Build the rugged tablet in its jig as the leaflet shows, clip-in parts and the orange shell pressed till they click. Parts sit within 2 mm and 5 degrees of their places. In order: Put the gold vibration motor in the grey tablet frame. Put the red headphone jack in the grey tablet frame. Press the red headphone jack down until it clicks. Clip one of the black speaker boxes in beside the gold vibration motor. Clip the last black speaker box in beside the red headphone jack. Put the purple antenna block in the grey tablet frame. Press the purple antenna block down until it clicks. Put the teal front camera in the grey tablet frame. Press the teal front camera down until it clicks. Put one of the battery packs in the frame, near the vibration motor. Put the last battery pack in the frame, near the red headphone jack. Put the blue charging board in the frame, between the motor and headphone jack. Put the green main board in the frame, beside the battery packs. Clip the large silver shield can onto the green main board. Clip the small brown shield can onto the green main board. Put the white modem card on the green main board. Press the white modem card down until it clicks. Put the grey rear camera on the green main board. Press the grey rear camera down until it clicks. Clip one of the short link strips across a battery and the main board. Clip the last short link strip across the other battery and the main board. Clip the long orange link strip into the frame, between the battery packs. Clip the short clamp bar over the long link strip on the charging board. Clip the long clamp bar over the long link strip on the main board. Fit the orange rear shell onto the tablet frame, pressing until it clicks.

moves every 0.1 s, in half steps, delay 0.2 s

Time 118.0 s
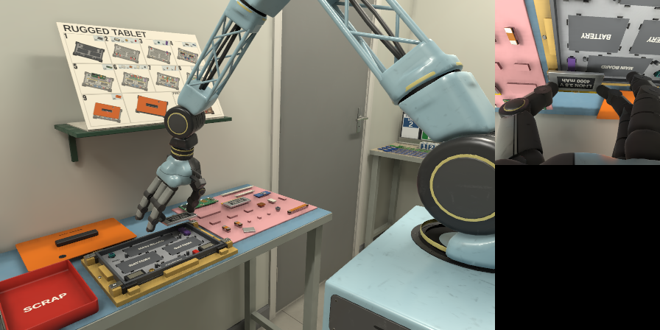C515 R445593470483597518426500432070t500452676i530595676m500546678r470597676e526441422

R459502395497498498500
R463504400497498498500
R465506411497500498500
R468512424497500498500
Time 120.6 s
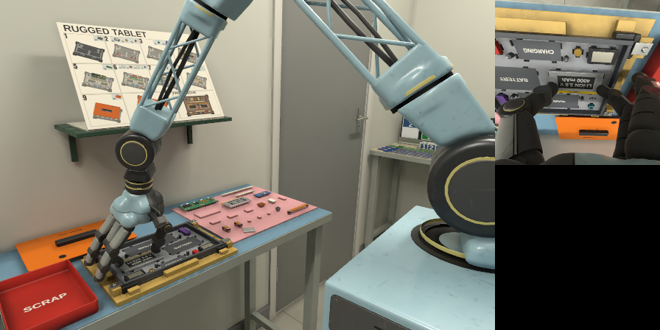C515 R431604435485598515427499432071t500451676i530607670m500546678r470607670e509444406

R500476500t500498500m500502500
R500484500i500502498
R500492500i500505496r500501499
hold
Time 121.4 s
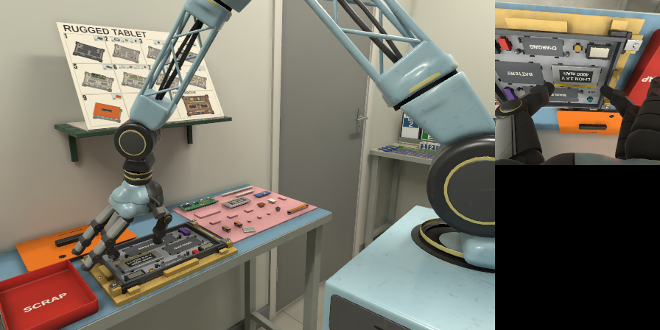C515 R431599435485598515427499432085t500445676i530625657m500553678r470624657e512442406

R511480520t500501500i500500501m500499500r500501500
R522480538502500501500
R532484555m500501500
R541490571
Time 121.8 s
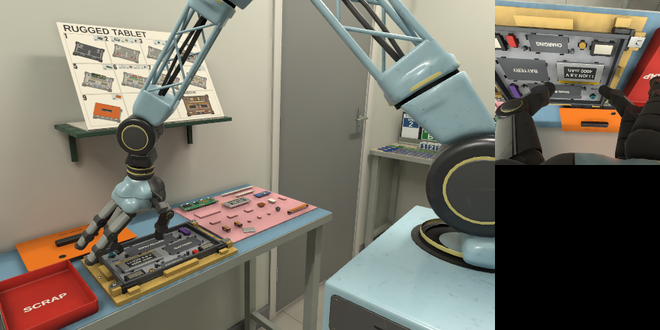C515 R432596438485598515427499432081t500446676i530624657m500551678r470625657e514440407

R548492581502500501500
R551498588
R552500589502500501500
R551500590
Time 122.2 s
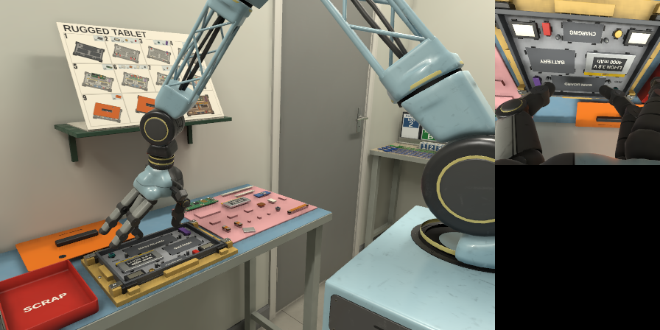C515 R443594455484597516427500432082t500446676i530624657m500552678r470625656e523439415

R551500590503502502500
R550500589
R552500589503500502500
R554500590
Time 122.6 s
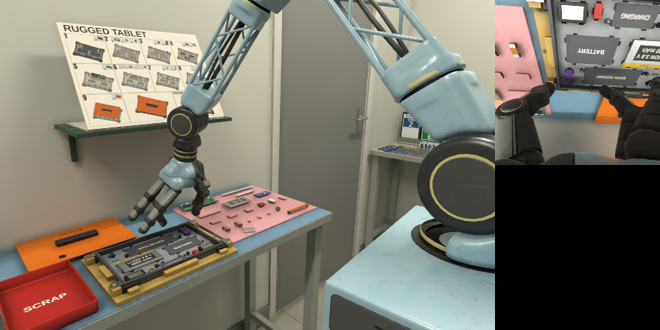C515 R452594472483597518427500432082t500446676i530624657m500552678r470625656e529439423

R552500589503500502500
R550500589503502502500
R551500590503502502500
R551500590
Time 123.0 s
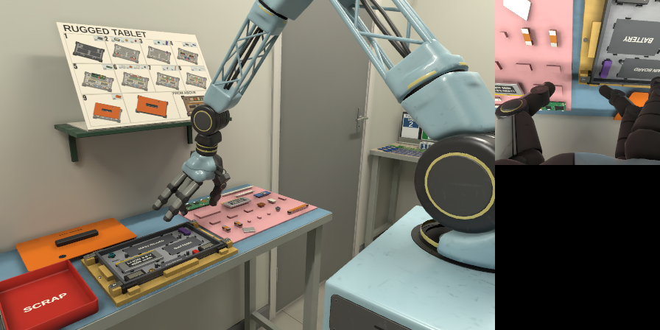C515 R463594491482597519427500432082t500446676i530624657m500552678r470625656e538441432

R551500590503500502500
R552502589503500502500
R552500589
R551502588503500502500
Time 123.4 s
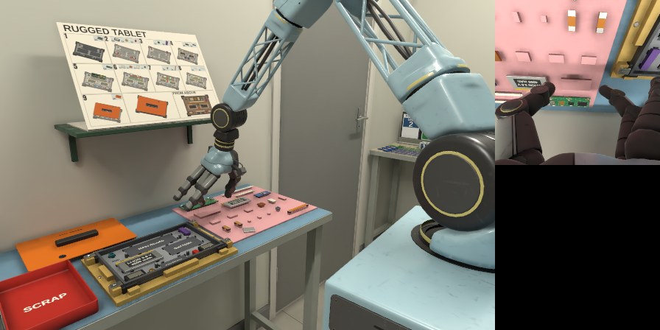C515 R475594512481596521426500432082t500446676i530624657m500552678r470625656e549445444

R549506586
R543508575
R537512565502502501500
R526518546
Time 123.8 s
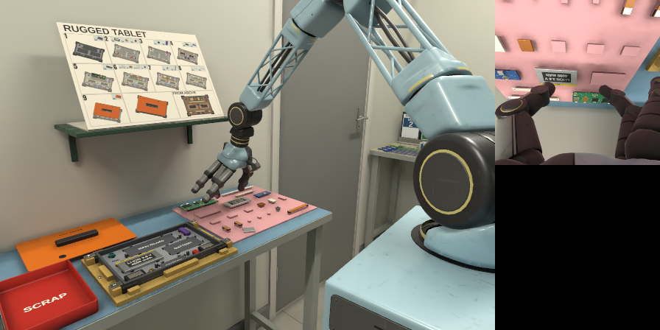C515 R484595528480595522427500432082t500446676i530624657m500552678r470625656e556449451

R516520529502500501500
R508512513
hold
hold
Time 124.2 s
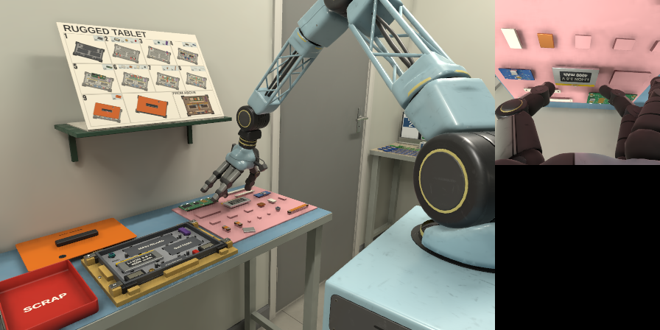C515 R489599537479595522426500432082t500446676i530624657m500552678r470625656e561455458

hold
hold
R498510503
R494520505
R493530507
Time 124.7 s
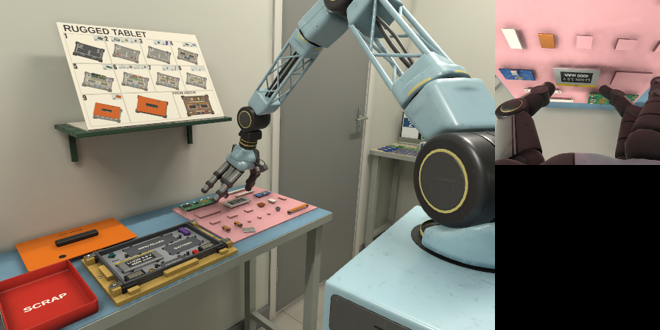C515 R489598537479595523426500432082t500446676i530624657m500552678r470625656e561455458

R493530507500502500500
R495526507
R497520505
R499510502
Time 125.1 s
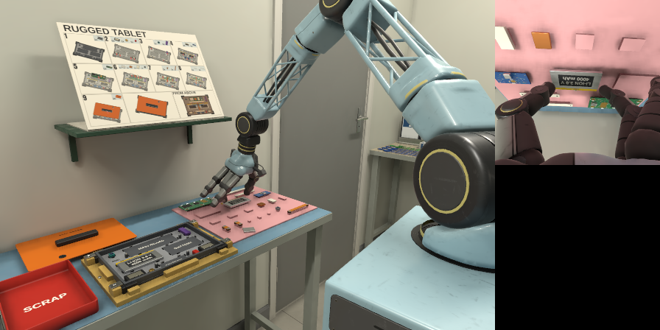C515 R488604538480595523426500433082t500446676i530624657m500552678r470625656e559458460

hold
hold
Rt500502500m500498500
Rt500505500m500495500
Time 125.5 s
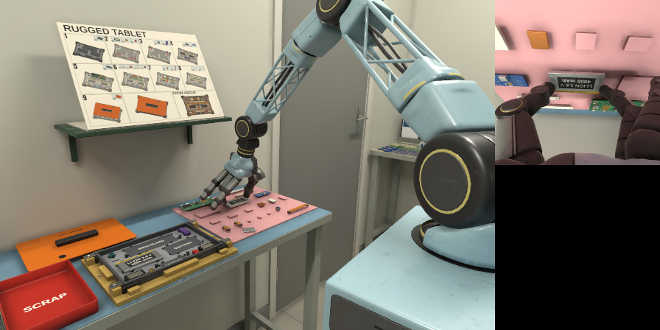C515 R487606539480595523426500433082t500446676i530624657m500552678r470625656e557460461

Rt500509500m500491500
Rt500511500m500489500
Rt500503500i500499501m500495500r500498502
Rt500505500i500495505m500489499r500495505
Rt500507499i500493506m500486498r500493506
Rt500508499i500493506r500492507
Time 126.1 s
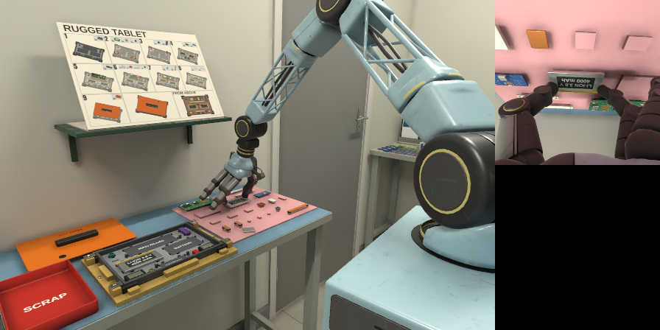C515 R487606539480595523426500433072t500452676i530624657m500548678r470625657e558460461

Ri500492506r500492506
Ri500492506r500492506
R501504498i500492506r500492506
R501502498i500492505r500492505
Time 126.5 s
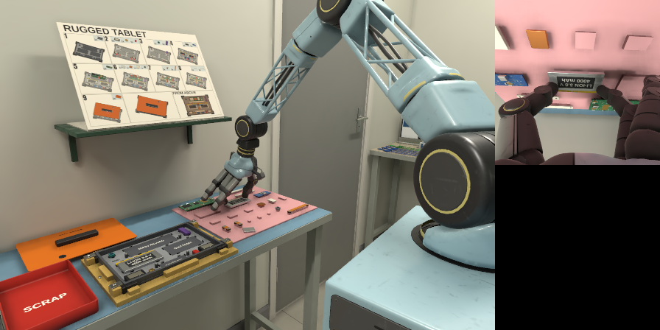C515 R487606539479595523426500433071t500452676i530617664m500546678r470616664e558460461

R500498500i500492505
R501486498
R499470494i500493504r500495503e499480484
R492456480r500494503
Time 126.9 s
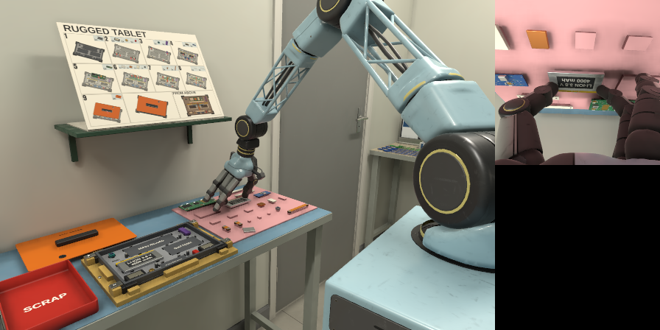C515 R487605539480595523426500433071t500452676i530606671m500546678r470606671e558460461

R484450464
R474458440498500499500
R468470421497500498500i500498501r500496502
R462484409
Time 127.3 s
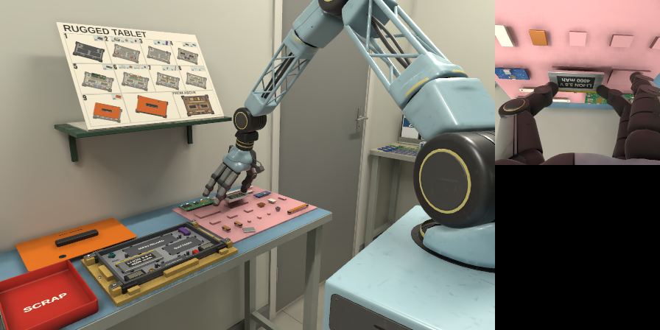C515 R486598535480595523426500433071t500452676i530600674m500546678r470600674e557454456

R461492406497500498500
R461496406497498498500
R463498407495498497500
R462500405
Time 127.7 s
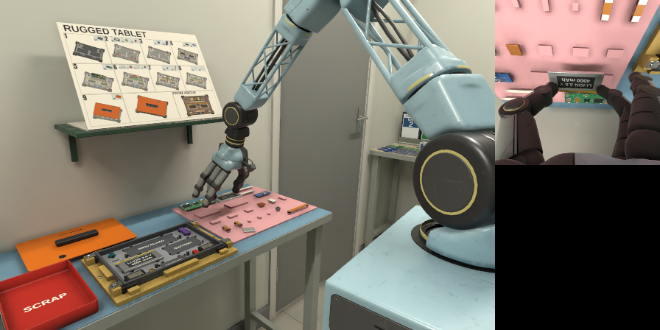C515 R478594517480596521426500433071t500452676i530599675m500546678r470597676e551446446

R462498405497500498500
R462498405495500497500
R461498406
R461502406495500497500
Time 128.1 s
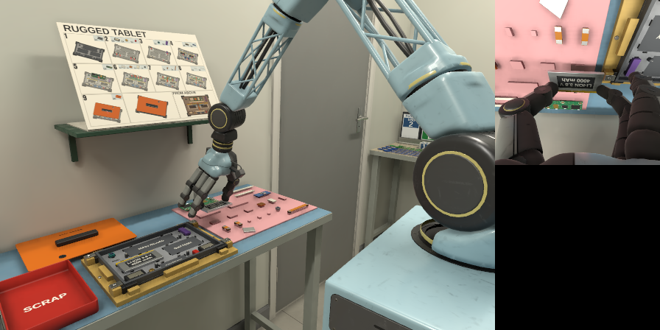C515 R470594497482596519426500433071t500452676i530599675m500546678r470596676e544441436

R462500405
R461502406497498498500
R462504409497498498500
R468508421
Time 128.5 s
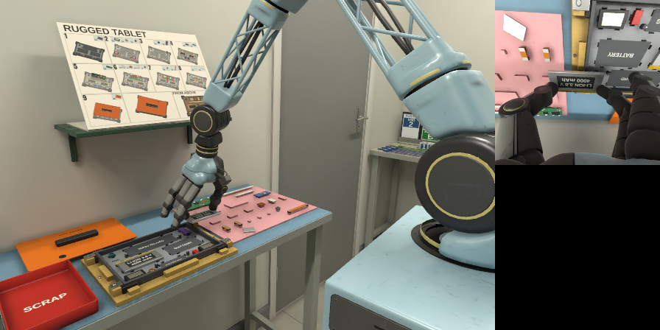C515 R462594477484597517426499433071t500452676i530599675m500546678r470596676e536437426

R474512433498500499500
R480516452498500499500
R488520469
R495514487
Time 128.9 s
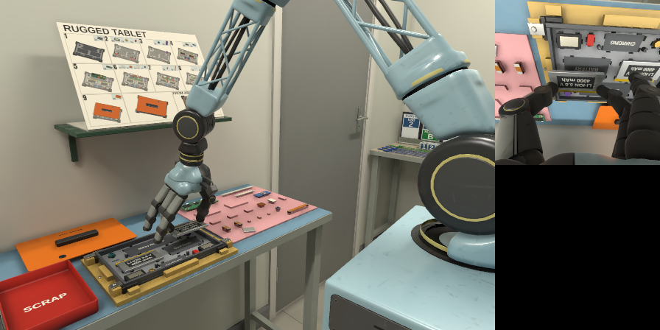C515 R455595460485598516426499432071t500452676i530599675m500546678r470596676e529436418

R499504494
hold
hold
Ri500504498r500505497
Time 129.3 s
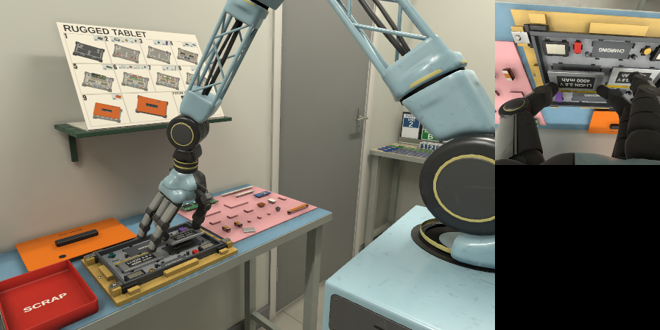C515 R454598456485598515426499432071t500452676i530599675m500546678r470596676e526437416

Ri500506497r500506497
hold
Ri500506497r500506497
Ri500505497r500506497
Ri500505497r500505497
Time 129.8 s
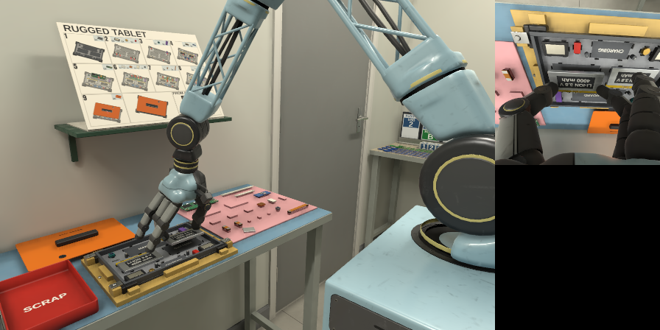C515 R454598456485598515426499432071t500452676i530603673m500546678r470602673e526437417

Rr500505497
Ri500502499r500505496
hold
hold
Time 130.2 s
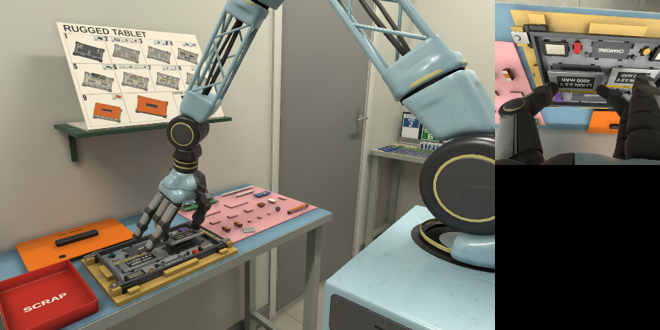C515 R454598456485598515426499432071t500452676i530609670m500546678r470609669e526437417

R500506500
R499516502
R499522502
R500524500
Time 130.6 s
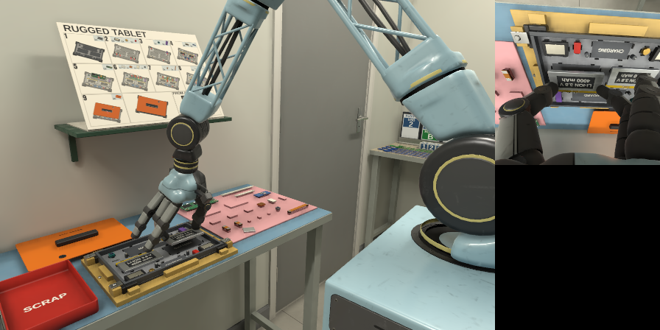C515 R454598456485598515426499432071t500452676i530609670m500546678r470612667e526437417

R500518500
R500516500
R502514501
R502512501
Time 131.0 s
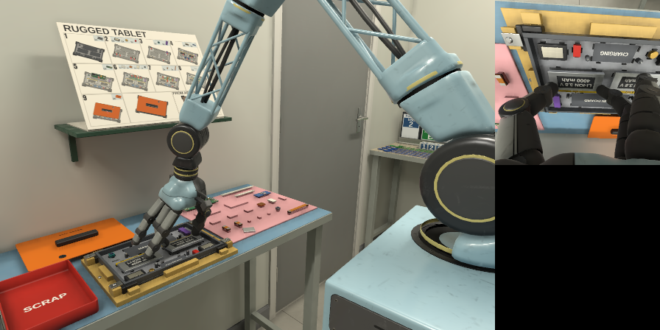C515 R453603456485598515426499432071t500452676i530609670m500546678r470612667e522440418

R500508500
Ri500502499m500489499r500505496
Rt500507500
Rt500507499i500502499r500505496
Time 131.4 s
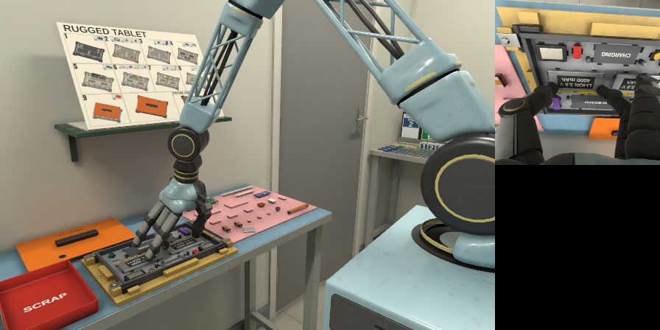C515 R453604456485598515426499432071t500452676i530609670m500546678r470612667e522441418

Rt500505499i500502499m500492499
R500504500t500502500i500501499m500497500r500499501
R502498501t500499500m500501500r500497502
R502494501
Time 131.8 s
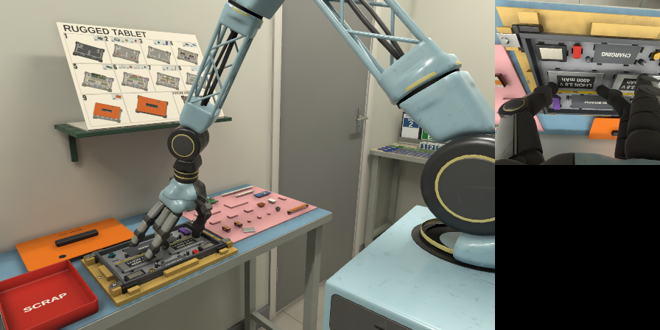C515 R453604456485598515426499432071t500452675i530611668m500546677r470617663e522441418

R500490500t500498500i500502499m500502500
R500482500t500497500i500507495m500503500r500502499
R500476500t500494500i500511492m500506500r500506496
R500476500t500494500i500512491m500506500r500506496
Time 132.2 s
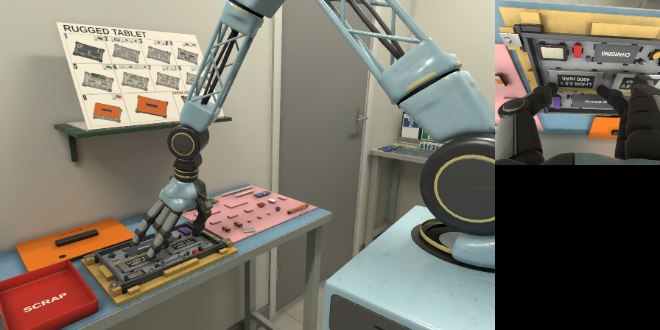C515 R454603456485598515426499432072t500451675i530607671m500547678r470614665e523440418

R500482500r500507495
Ri500506495r500505496
Ri500505496
Ri500505496r500501499
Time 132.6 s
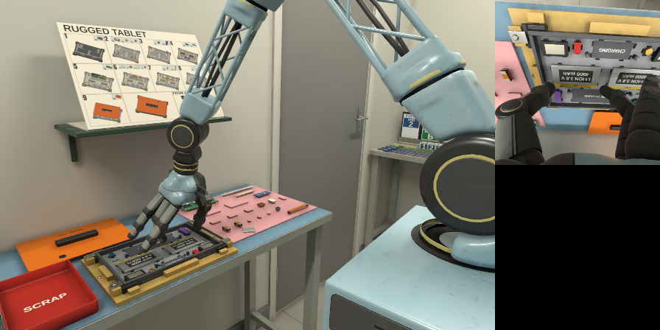C515 R454599456485598515426499432083t500446675i530619662m500553678r470621660e526438417

Rr500503497
R502498501t500502500m500498500r500503497
R506490509498500499500t500506500m500494500
R512482521t500509500m500491500
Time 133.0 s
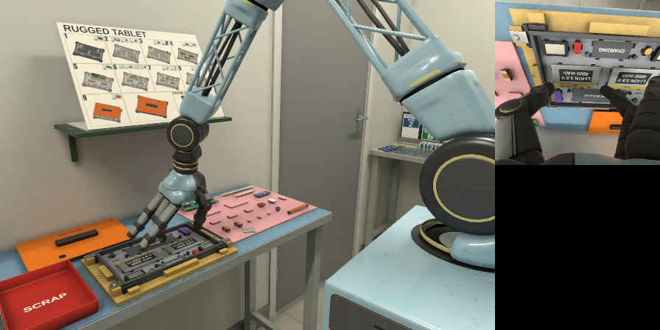C515 R454599456485598515426499432085t500445675i530623658m500553678r470622659e526438417

R523480541498500499500t500511500m500489500
R533484558t500501500m500499500
R542490576497500498500t500509499i500497502m500487498r500502498
R549494586t500501500i500500499m500499500r500504496
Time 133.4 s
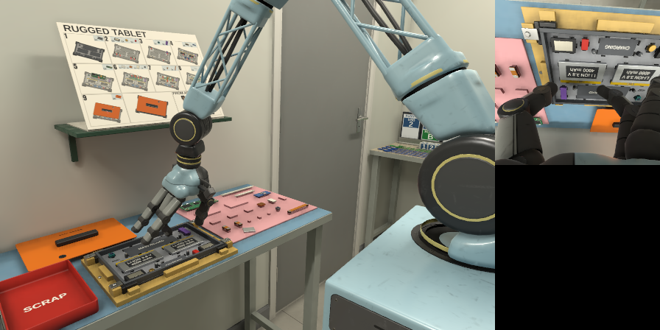C515 R456596460486598514427499432069t500452676i530624657m500545678r470621660e530437419

R551498590497500498500t500504501i500501499m500496501
R553500591496500495500t500505500i500501499m500493500r500504496
R553502591496500495500t500517497i500497503m500474494r500501499
R553500594495500497500t500502500i500501500m500500501r500505496
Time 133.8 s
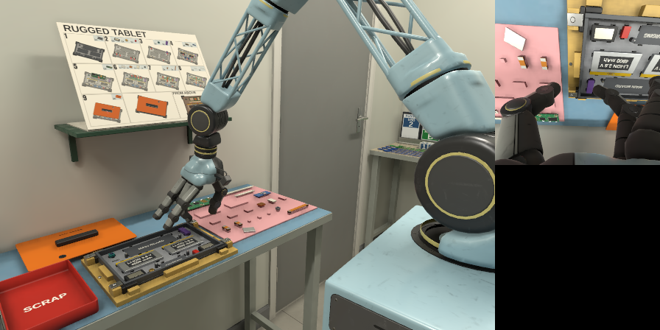C515 R466594477487598512427499432060t500456675i530623657m500540677r470620661e539438430

R556500591495502497500m500507502r500503497
R557500592496502495500r500505496
R556500587496500495500r500505496
R559500586496500495500m500502500r500505496
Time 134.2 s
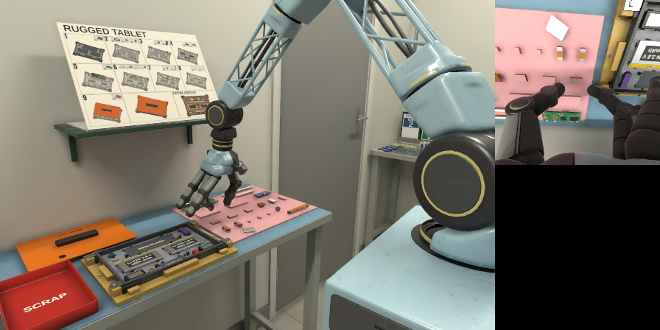C515 R479594499491599508426499432049t500462675i530625657m500535678r470620661e549444443

R565500585496500495500
R565500585496500495500
R559500586r500501499
R554500590498502496500
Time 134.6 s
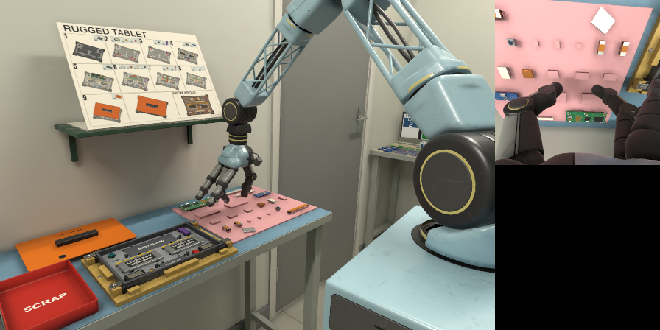C515 R491594517495600505427500432054t500460676i530625656m500538678r470623658e557450452

R546502594496502495500r500502498
R541502598496500495500
R538504598498500496500
R539504594498500496500
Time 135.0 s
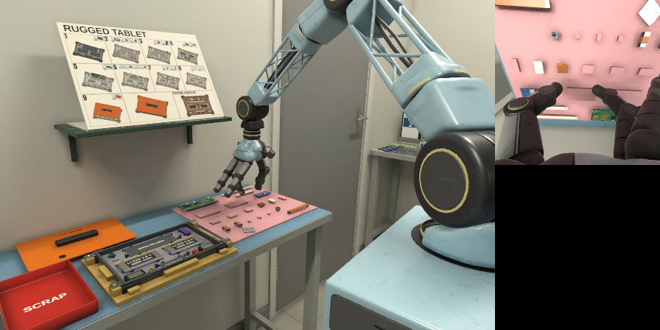C515 R501594533497600503426500433054t500460676i530625656m500538678r470623659e561456459

R537510583r500503497
R531514571
R521518549501500498500
R514520532
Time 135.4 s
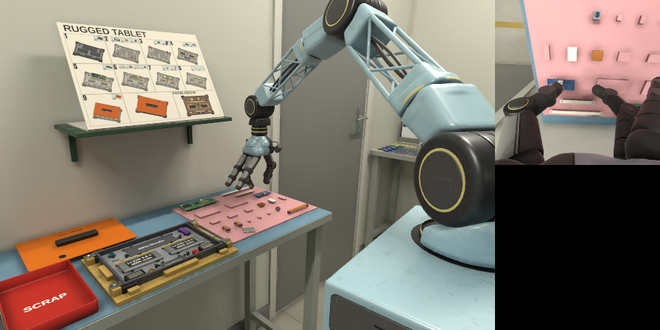C515 R509595553500600500426500432054t500460676i530625656m500538678r470623659e563468469

R507514515
hold
hold
R498498499500500500500
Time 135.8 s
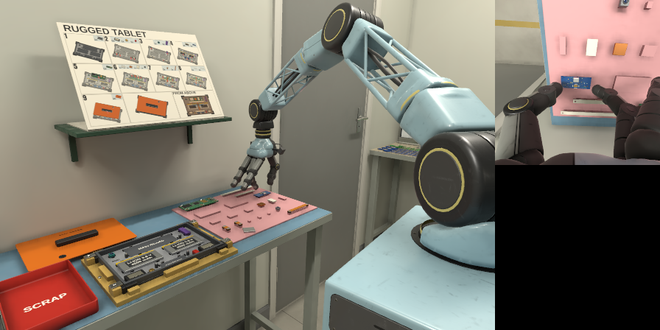C515 R513599561500600500426500432054t500460676i530625656m500538678r470622659e564475473

R499500502
hold
R500502500
R500510500
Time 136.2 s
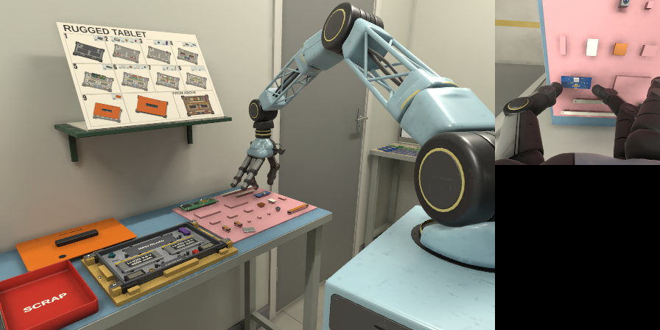C515 R513599561500600500426500432054t500460676i530625656m500538678r470622659e564475473

R500520500
R500528500
R500530500
R500526500502500501500
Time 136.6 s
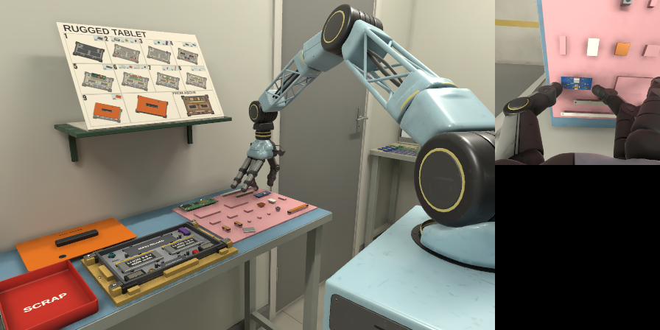C515 R513601561500600500426500432054t500460676i530625656m500538678r470622659e563476474

R500520500
hold
hold
hold
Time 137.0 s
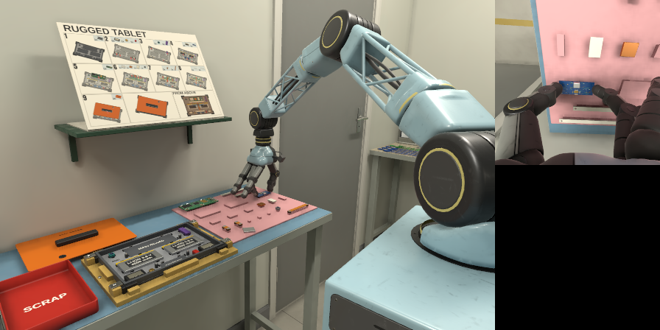C515 R513607561500600500426500432054t500460676i530625656m500538678r470622659e563478475

Rt500501500m500498500r500502498
Rt500505500m500495500
Rt500508500m500491500
Rm500493500
Rt500503500i500498502m500494499
Rt500506499i500494505m500489498r500499501
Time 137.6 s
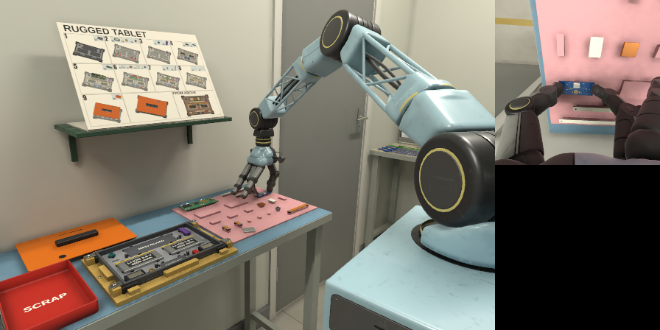C515 R513606561500600501426500432045t500465676i530625656m500534678r470621660e563478475

Rt500508498i500493506m500487497r500495504
Ri500493506r500492506
Ri500492506r500491507
Ri500492506r500492506
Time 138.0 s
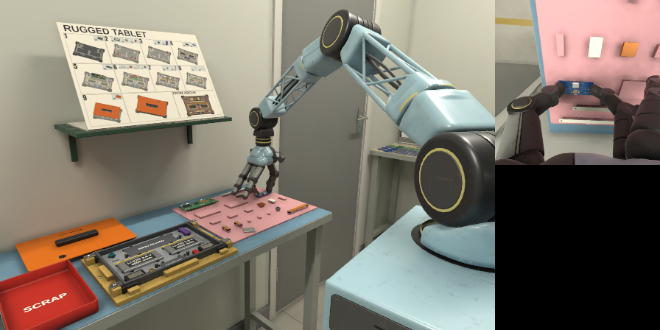C515 R513606561500600501426500432044t500465676i530619662m500532678r470616664e563478475

Ri500492506r500492505
R500502500i500492505r500496502
R501498498
R500484497r500495503
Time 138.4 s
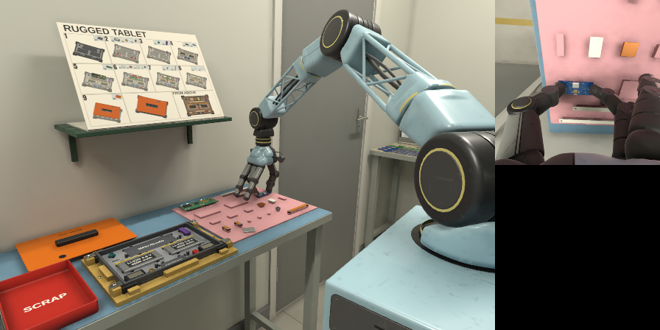C515 R513606561500600500426500432044t500465676i530611668m500532678r470607671e563478475

R497468493i500495503r500493504
R490454476i500494503r500493504
R484454454
R474462430i500496502r500497501
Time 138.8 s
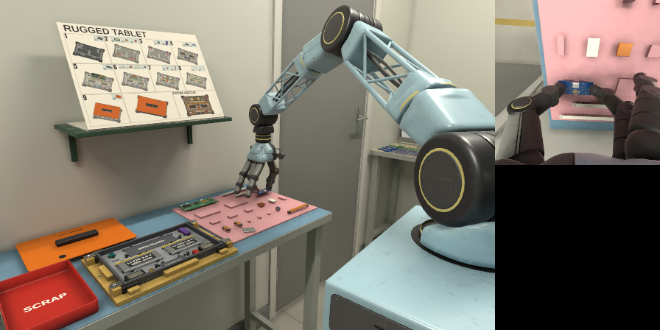C515 R512601559500600500426500432044t500465676i530602673m500532678r470601674e564474472

R469474412i500496502
R467488401r500497501
R468494396r500496501
R471498396
